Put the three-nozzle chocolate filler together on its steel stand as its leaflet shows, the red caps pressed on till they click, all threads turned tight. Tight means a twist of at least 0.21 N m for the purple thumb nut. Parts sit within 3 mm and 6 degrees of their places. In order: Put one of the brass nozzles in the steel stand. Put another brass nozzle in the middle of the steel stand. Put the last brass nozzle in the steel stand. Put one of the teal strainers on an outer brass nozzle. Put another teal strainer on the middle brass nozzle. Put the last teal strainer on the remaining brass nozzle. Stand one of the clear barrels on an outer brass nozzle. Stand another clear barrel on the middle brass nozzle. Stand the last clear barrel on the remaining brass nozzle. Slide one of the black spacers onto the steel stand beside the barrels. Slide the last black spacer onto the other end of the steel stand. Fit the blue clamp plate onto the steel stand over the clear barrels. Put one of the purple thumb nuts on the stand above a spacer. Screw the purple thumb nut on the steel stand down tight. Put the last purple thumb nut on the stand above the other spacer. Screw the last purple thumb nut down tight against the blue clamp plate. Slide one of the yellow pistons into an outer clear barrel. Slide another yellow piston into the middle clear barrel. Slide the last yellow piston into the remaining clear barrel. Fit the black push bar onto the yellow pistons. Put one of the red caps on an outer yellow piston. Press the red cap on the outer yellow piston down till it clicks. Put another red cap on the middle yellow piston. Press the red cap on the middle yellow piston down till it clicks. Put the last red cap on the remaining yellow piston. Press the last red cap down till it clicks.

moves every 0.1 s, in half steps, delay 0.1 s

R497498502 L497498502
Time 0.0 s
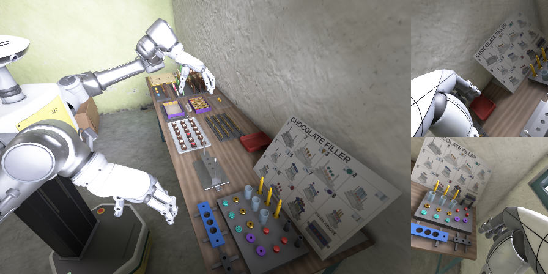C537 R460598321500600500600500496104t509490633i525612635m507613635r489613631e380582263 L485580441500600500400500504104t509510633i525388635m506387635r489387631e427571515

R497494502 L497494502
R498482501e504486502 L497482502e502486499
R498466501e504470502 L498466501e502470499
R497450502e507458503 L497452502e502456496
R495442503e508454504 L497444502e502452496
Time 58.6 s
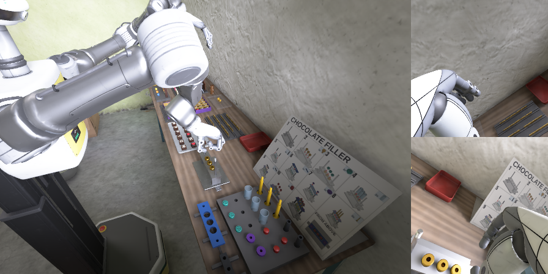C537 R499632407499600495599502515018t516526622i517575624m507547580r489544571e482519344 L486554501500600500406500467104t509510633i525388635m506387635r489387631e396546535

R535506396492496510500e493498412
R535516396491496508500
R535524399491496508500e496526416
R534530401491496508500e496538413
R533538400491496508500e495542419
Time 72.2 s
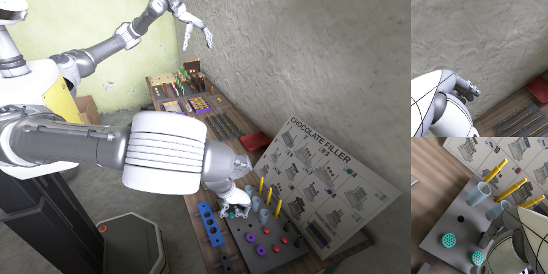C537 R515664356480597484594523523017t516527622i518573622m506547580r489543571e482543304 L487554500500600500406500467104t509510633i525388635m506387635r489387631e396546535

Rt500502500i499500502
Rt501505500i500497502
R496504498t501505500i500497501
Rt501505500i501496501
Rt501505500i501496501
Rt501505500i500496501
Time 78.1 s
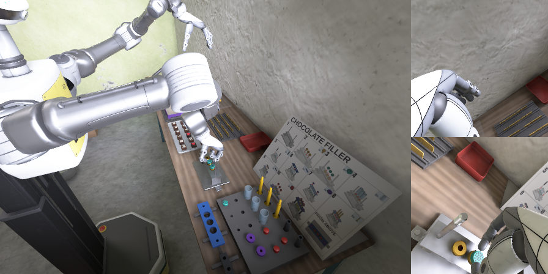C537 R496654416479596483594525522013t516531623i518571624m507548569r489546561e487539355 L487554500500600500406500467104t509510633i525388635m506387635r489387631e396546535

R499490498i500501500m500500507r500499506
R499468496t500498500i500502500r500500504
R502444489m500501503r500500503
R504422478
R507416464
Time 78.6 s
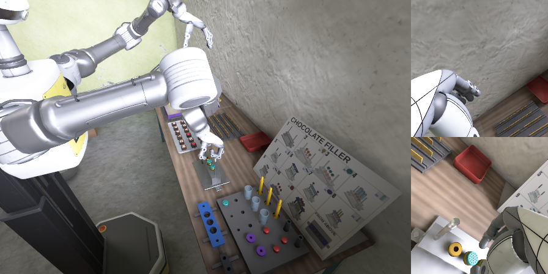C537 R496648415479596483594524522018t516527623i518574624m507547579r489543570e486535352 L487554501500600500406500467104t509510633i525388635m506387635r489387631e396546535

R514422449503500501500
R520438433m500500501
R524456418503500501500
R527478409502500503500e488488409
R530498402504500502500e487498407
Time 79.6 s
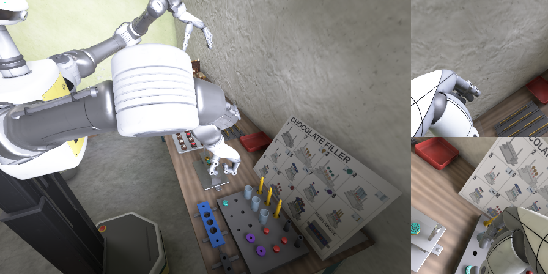C537 R507635380478597488594524524018t516526623i518575624m507547580r489544571e480526311 L486554500500600500406500467104t509510633i525388635m506387635r489387631e396546535

R510582462e514550500
R504576478e517546515
R500560493
R499540498
R497518499
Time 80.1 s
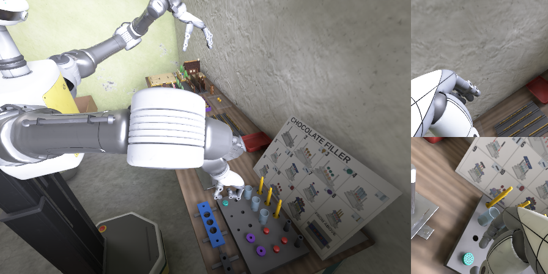C537 R510656369478597489594524524019t516526623i518575624m507547580r489544571e483538310 L487554500500600500406500467104t509510633i525388635m506387635r489387631e396546535

hold
hold
hold
R498498501
hold
R497498502
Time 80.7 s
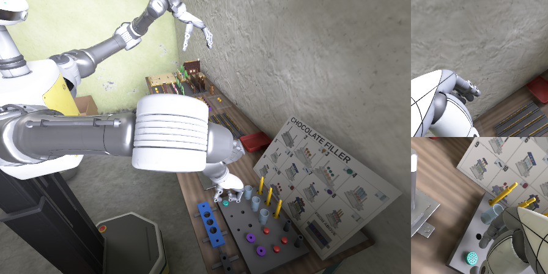C537 R510659369478597489594524524019t516526623i518575624m507547580r489544571e483539310 L487554500500600500406500467104t509510633i525388635m506387635r489387631e396546535

R497498502
hold
hold
R499504498
R499510498
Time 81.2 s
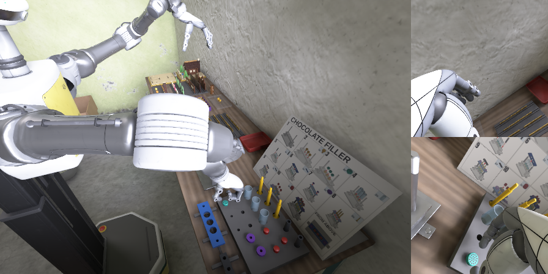C537 R510659369478597489594524524019t516526623i518575624m507547580r489544571e483539311 L487554500500600500406500467104t509510633i525388635m506387635r489387631e396546535

R499514498
R499516498
R497516499
R498516501
R498512501
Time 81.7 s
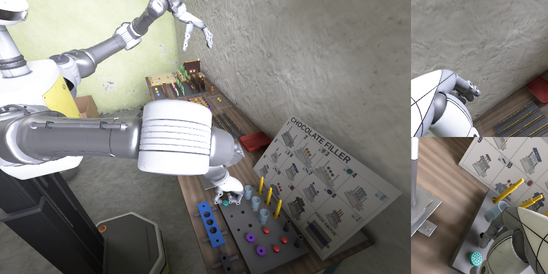C537 R510662369478597489594524524019t516526623i518575624m507547580r489544571e484542312 L487554500500600500406500467104t509510633i525388635m506387635r489387631e396546535

R499508498
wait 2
Ri499503502
Rt501504500i500499502
Rt501506500i500497502
Ri500497501
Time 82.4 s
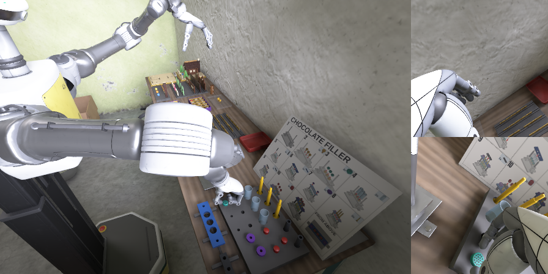C537 R511664370479597489594523524017t516527623i518572622m507547580r489544571e485544312 L487554500500600500406500467104t509510633i525388635m506387635r489387631e396546535

Rt501506500i500496501
Rt501506500i500497501
Rt501506500i500497501
Rt500501499i500496501
hold
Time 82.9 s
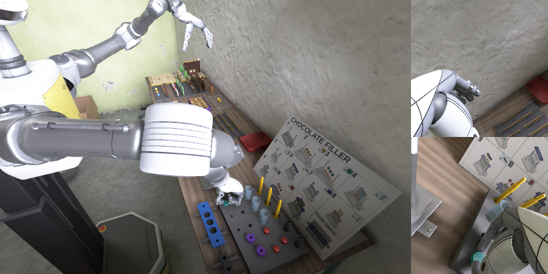C537 R511664370479597489594523524007t517534623i518567623m507547580r489544571e485544312 L487554500500600500406500467104t509510633i525388635m506387635r489387631e396546535

Rt500504499i500499500
Rt501508498i500498498m500500498r500500498
Rt501510498i501497498m500500496r500500497
Ri501496498r500500497
Rm500500497r500500497
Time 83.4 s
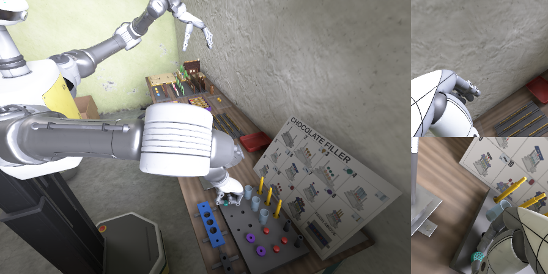C537 R510664369478597489594524524005t517535623i519565623m507547578r489544570e485544312 L487554500500600500406500467104t509510633i525388635m506387635r489387631e396546535

R499500498i501495498m500500497r500500497
R497486499
R497462499m500500497r500501497
R497430502t501507498m500500497r500501497
R494402509t501504498i500497499m500500497r500501497e481436486
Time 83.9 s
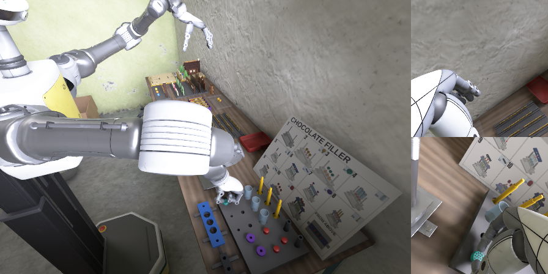C537 R510661369478597489594524524005t517536623i519566623m507547574r489544565e484541311 L487554500500600500406500467104t509510633i525388635m506387635r489387631e396546535

R490388521r500501499e479430490
R484388537t501505498e481436501
R480400555499500503500i501496499e489448520
R473414574t501506498i501495498e498456543
R470434591t501507498m500501499r500501499e506468566
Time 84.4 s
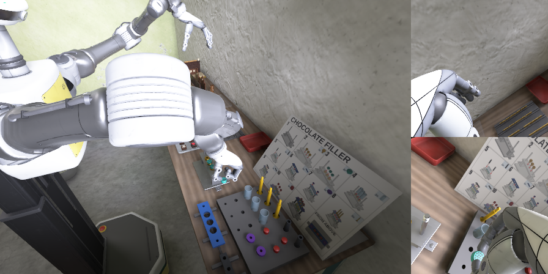C537 R508635377478597489594524524005t517536623i519566623m507547571r489545563e479525310 L486554500500600500406500467104t509510633i525388635m506387635r489387631e396546535

R466456603t501506498m500501498r500501498e512480584
R462482608t501507498e517496600
R462504611501500502500i501494498m500500498e519510609
R463528605501502502500r500500499
R466548599
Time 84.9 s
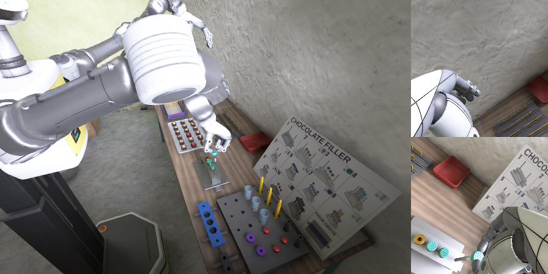C537 R500626403477597488594525524005t517536623i519566623m507548569r489546561e482520331 L487554500500600500406500467104t509510633i525388635m506387635r489387631e397546535

R470566584
R476578565500500500500
R484578540
R491566518
R496544505
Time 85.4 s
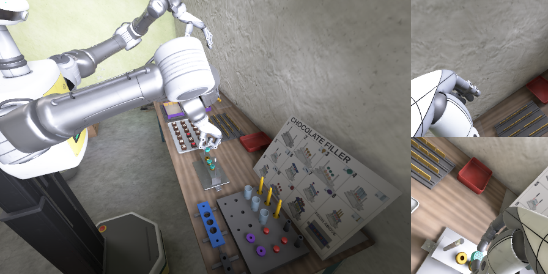C537 R494643423476596488594526523005t517536623i519566623m507548568r489546561e485533354 L487554501500600500406500467104t509510633i525388635m506387635r489387631e396546535

hold
Rt501505498i500496498
R499498496t501504499i500497499m500500502r500499502
Rm500500503r500499503
Rm500499504r500499503
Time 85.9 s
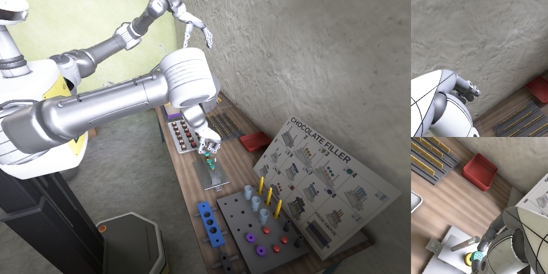C537 R493649424476596488594526523005t517536623i518566623m507548568r489546561e486537357 L486554500500600500406500467104t509510633i525388635m506387635r489387631e396546535

Rr500499502
R498498494
R498498494
hold
hold
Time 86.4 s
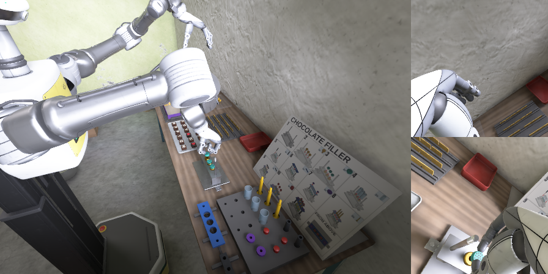C537 R494649423476597488594526523005t517536623i518566623m507547572r489544564e486537356 L487554501500600500406500467104t509510633i525388635m506387635r489387631e396546535

R499506498498500501500
R499514498496500501500e500514517
R499518498e499514520
R499516498
R498514497
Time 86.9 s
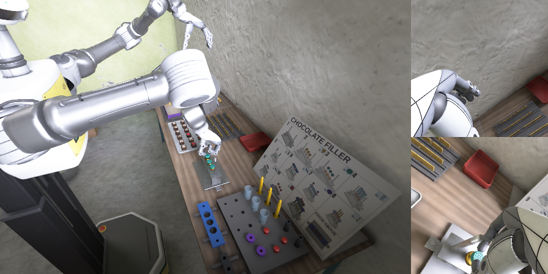C537 R494651423476596486594526523005t517536623i518566623m507547572r489544564e486538358 L487554501500600500406500467104t509510633i525388635m506387635r489387631e396546535

R498510497
R498506497
hold
Rm500500501r500500501
Rt501505498i501496498
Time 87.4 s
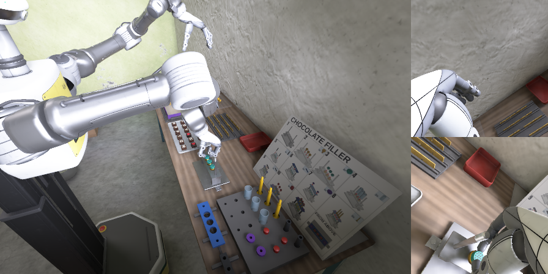C537 R493654423476596486594526523005t517536623i518566623m507547573r489544565e486540359 L486554501500600500406500467104t509510633i525388635m506387635r489387631e396546535

Rt501504499i501497499m500501500r500501500
Rt500501500i500499500m500500499r500500499
Rt500500501i500501500
Rt500499500
Ri500501500
Rt500498500i500502500
Rt499496500i499504500
Rt499492499i499506500m500500503r500499502
Rt499494499m500500505r500499505
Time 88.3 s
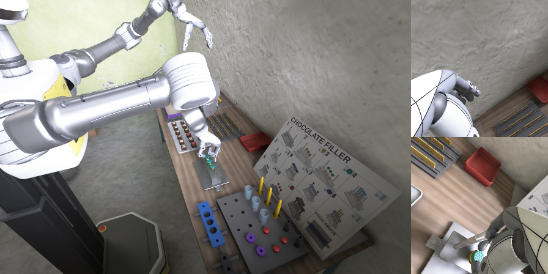C537 R493654423476596486594526523008t517534623i518569623m507547572r489545564e486540359 L487554501500600500406500467104t509510633i525388635m506387635r489387631e396546535

Ri500502500m500500506r500499506
R499496498t500500501m499500505
R499488498t500501500r500500503
R499480498
R499472498m500500501
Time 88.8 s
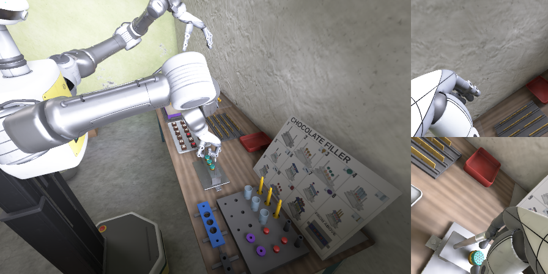C537 R493653423476596486594526523016t516528623i518573623m507547579r489543570e486539359 L487554501500600500406500467104t509510633i525388635m506387635r489387631e396546535

R498468497
R498466497
R499468498
R499476498
R499484498
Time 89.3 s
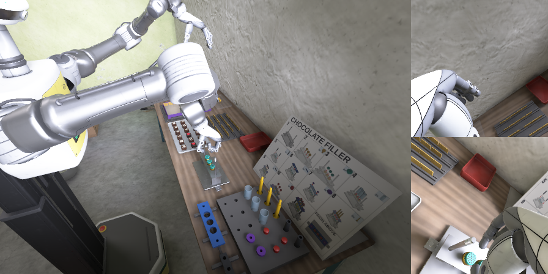C537 R493646423476596487594526523015t516529622i518573623m507547580r489543571e485534357 L486554500500600500406500467104t509510633i525388635m506387635r489387631e396546535

hold
hold
R498498497
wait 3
Rt500499501i500501502m500500501
Rt498493507i500510509m500501513
Rt496480512i501523512m499514536
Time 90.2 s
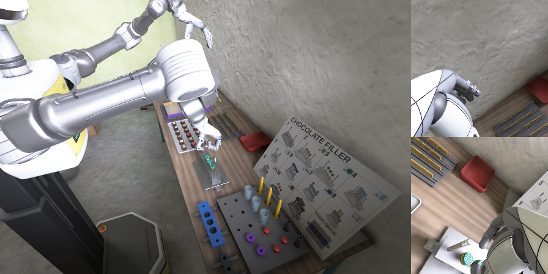C537 R493644423476596486594526523015t516529622i518574624m507547580r489543571e485533356 L487554501500600500406500467104t509510633i525388635m506387635r489387631e396546535

Rt494468510i505533509m499546551
Rt495470504m501560540
Ri505512500m501546518
Rt499491499i504505499m501527503
hold
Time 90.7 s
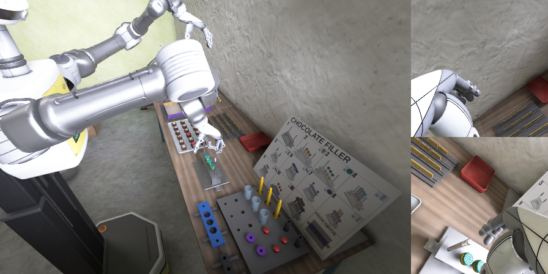C537 R493644423476596486594526523096t509494634i523609636m506602635r489543571e485533356 L487554501500600500406500467104t509510633i525388635m506387635r489387631e396546535

hold
R501484494t501505501i501498501m500493500
R502468492t501509501i500494501m500489500
R509456484501502497500t502510500i500491500m500489499
R514454474501506497500t501508500i500490499m500491499
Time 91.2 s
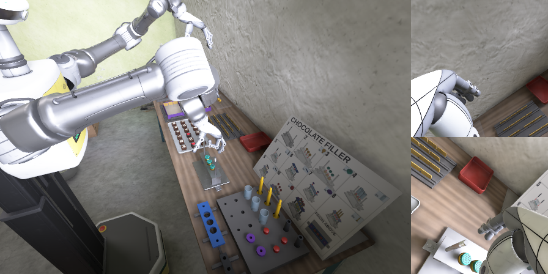C537 R494642423476596486594526522101t509492633i526610636m507608636r489543571e485531355 L487554501500600500406500467104t509510633i525388635m506387635r489387631e396546535

R522454461501508497500i500491499m500491500
R531458450501510494500t500497499i500491500m500490500
R539466440501512494500t498487497i500491500m500489500
R540472434501512494500i500489500m500489500e495480447
R543478432503514493500i500489500m500489500e494484448
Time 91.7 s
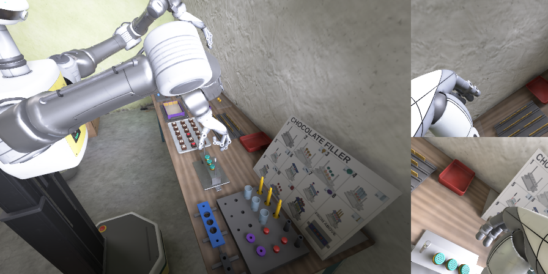C537 R500631413479597489596522516078t510498634i525593635m506590635r489543571e483524344 L487554500500600500406500467104t509510633i525388635m506387635r489387631e396546535

R543484432502514492500i500489500m500495500
R544490429502514492500i500495500m500496500
R544494429502514492500t500505501i501500500m501500500
R544500429502514492500t501510502i500499500m500497500r500500499
R543502432503514493500t501504501m500499500r500500501
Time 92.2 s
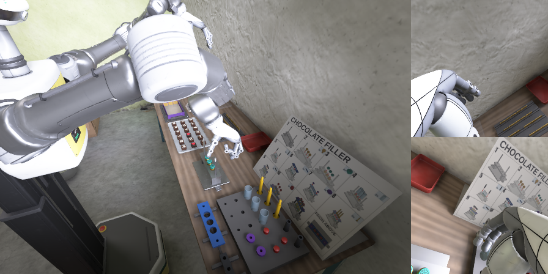C537 R512627396484599493599516504074t509491633i526581635m507580635r489543571e481520329 L487554500500600500406500467104t509510633i525388635m506387635r489387631e396546535

R543504432501514494500t501504500
R544506429500514493500t501505499i500499500r500500501e497508463
R542510430502514492500t501508500e496506469
R543512432502514492500t502510500e497512468
R541516433502514492500t502510500e499520467
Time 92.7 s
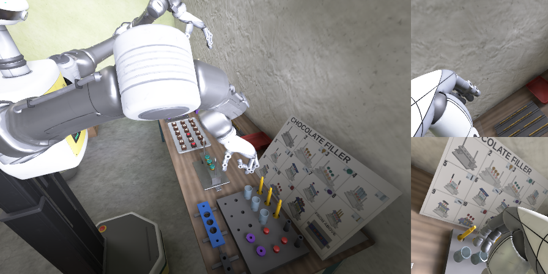C537 R523629378490599496599510492061t511502634i526579635m507579635r489543572e480521317 L487554500500600500406500467104t509510633i525388635m506387635r489387631e396546535

R541520433502512492500t502511500e500522471
R541524433502512492500t502511500
R541526436502514492500t502511500
R537532441502512492500t500503500i500498500m500499500r500500499
R533538446501512494500t500506499i500496499m500497499r500500497
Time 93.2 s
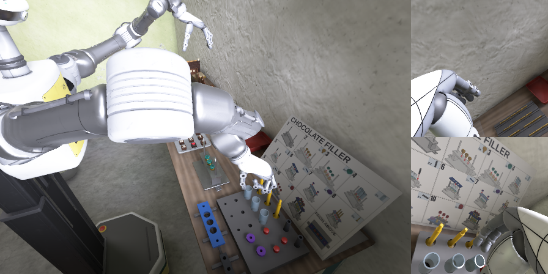C537 R534634363495600499598505482047t513516634i526579635m507579635r489543572e479526309 L487554500500600500406500467104t509510633i525388635m506387635r489387631e396546535

R527540455501510494500t500501500i500501500m500501500r500500499
R521540466t500502500i500501500m500501500
R511536480501504497500t500505500i500499500m500499500r500501500
R503528491t500501500i500501500m500501500r500500501
R499514496i500501500
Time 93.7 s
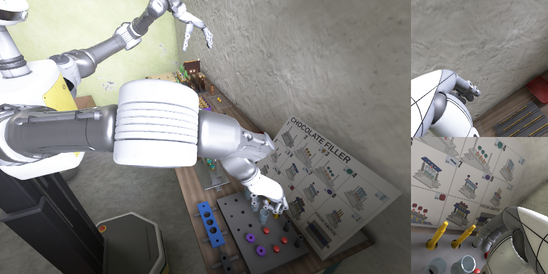C537 R541645351499600500597501474040t514522634i526578635m507578635r489544570e480534306 L487554500500600500406500467104t509510633i525388635m506387635r489387631e396546535

hold
hold
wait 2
R498498501
R498496504
hold
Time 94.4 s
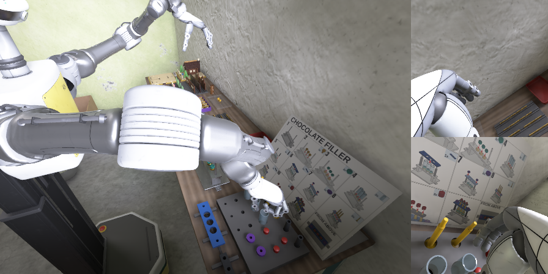C537 R542647351499600500596501473041t514522634i526579635m507579635r489543571e481535307 L487554500500600500406500467104t509510633i525388635m506387635r489387631e396546535

hold
hold
R497504499
R496510501
R496516501
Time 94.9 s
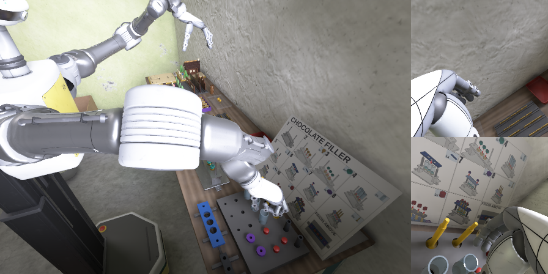C537 R542648351499600500596501473041t514522634i526579635m507579635r489543571e481535307 L487554500500600500406500467104t509510633i525388635m506387635r489387631e396546535

R497518499
R499518498
R497516499e507512514
R497510499e507510514
R498506501e506508513
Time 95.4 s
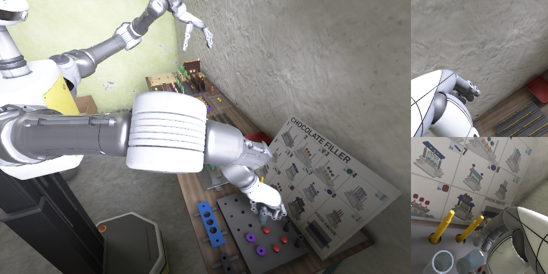C537 R541652351499600500596501473041t514522634i526579635m507579635r489543571e482538309 L487554500500600500406500467104t509510633i525388635m506387635r489387631e396546535

hold
R497500499
hold
Rt500502500i500498500m500497500
Rt501504500i500496500m500496500
Rm500496500
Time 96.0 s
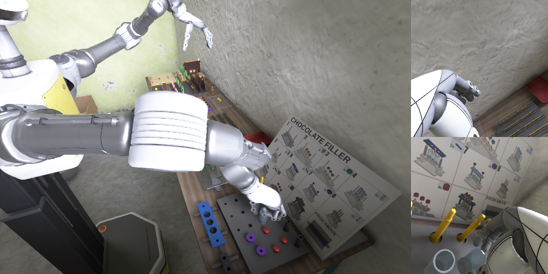C537 R541653351499600500596501473039t514523634i526578635m507578635r489543571e483538309 L487554500500600500406500467104t509510633i525388635m506387635r489387631e396546535

Rt501503500i500496500m500496500
Rt500503500i500496500m500496500
Ri500496500m500496500
Rt500503500i500496500m500496500
Rt500503500i500496500m500496500
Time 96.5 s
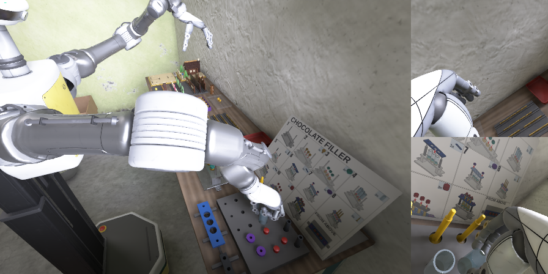C537 R541653351499600500596501473028t515528634i526572635m507572635r489543571e483538309 L487554500500600500406500467104t509510633i525388635m506387635r489387631e396546535

Rt500503500i500496500m500496500
Rt500498500i500496500m500499500
Rt500504499i500499499m500499499
Rt501510498i499497499m500497499r500500497
Rt501515496i499496498m500495498
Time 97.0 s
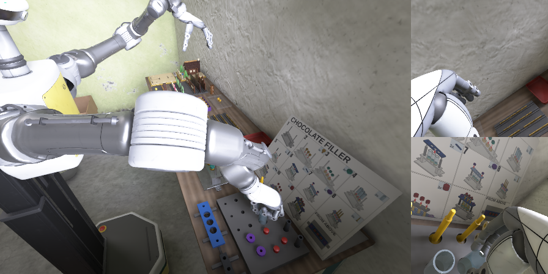C537 R542653351499600500596501473024t515528634i526569635m507569635r489543571e483538309 L487554500500600500406500467104t509510633i525388635m506387635r489387631e396546535

Rt501513497i499495499r500500497
Rt501513497i499493498m500493497r500500497
R497496499t501512497r500500497
R497482499t501512497r500500497
R499458498t501512497r500501497
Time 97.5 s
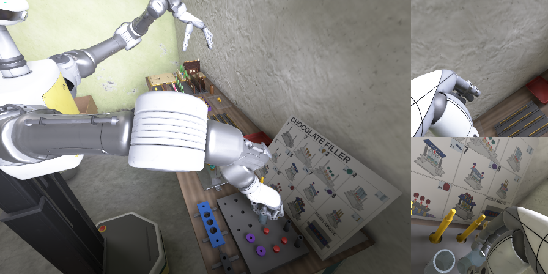C537 R541653351499600500596501473022t515531634i526569635m507569635r489543566e483538309 L487554500500600500406500467104t509510633i525388635m506387635r489387631e396546535

R497436499t501512497r500501497
R496424501t501512497r500501497
R487420513500498500500t501512497
R474422532500496500500t501512497m499494498r500501498
R460428552500492500500t500512497
